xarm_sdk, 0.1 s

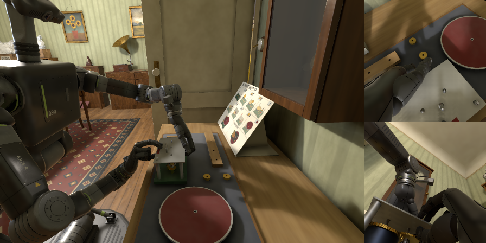R 460 -31 100, 99 4 10, -9 -11 99, 12, tips 15 33 124, 24 60 125, 7 60 125, -10 40 65, -22 39 59. L 511 -33 89, -45 -26 -85, -89 18 42, 0, tips 65 -96 79, 23 -80 105, 5 -84 111, -14 -79 106, -32 -69 91. Base. Camera 568 -627 431, -3 94 -35, 100 2 -3
right.set_servo_cartesian([459.7, -30.9, 99.8, 84.3, -6.0, 92.8])
right.set_gripper_position(109)
right.move_thumb(15.2, 32.9, 124.0)
right.move_index(23.9, 60.1, 125.1)
right.move_middle(6.8, 60.3, 124.8)
right.move_ring(-10.2, 40.5, 65.5)
right.move_little(-21.5, 39.0, 58.8)
left.set_servo_cartesian([510.5, -32.6, 88.8, 154.1, -18.4, -92.6])
left.set_gripper_position(0)
left.move_thumb(64.6, -95.9, 79.5)
left.move_index(23.2, -80.1, 104.9)
left.move_middle(5.1, -84.3, 110.7)
left.move_ring(-13.6, -78.5, 105.7)
left.move_little(-32.0, -68.5, 90.8)
base.move(0.0, 0.0, 0.0)

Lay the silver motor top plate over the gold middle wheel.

right.set_servo_cartesian([455.5, -30.5, 100.2, 84.3, -6.0, 92.8])
right.set_gripper_position(111)
right.move_thumb(14.9, 33.0, 124.0)
right.move_index(23.9, 59.8, 125.2)
right.move_middle(7.2, 60.4, 124.7)
right.move_ring(-10.3, 40.6, 66.2)
right.move_little(-20.8, 39.4, 59.2)
left.set_servo_cartesian([513.5, -32.7, 88.8, 154.1, -18.4, -92.6])
left.move_thumb(64.9, -95.9, 79.3)
left.move_index(23.2, -81.1, 104.9)
left.move_middle(5.1, -84.3, 110.6)
left.move_ring(-13.6, -78.4, 105.6)
left.move_little(-32.0, -68.4, 90.7)
base.move(0.0, 0.1, 0.0)
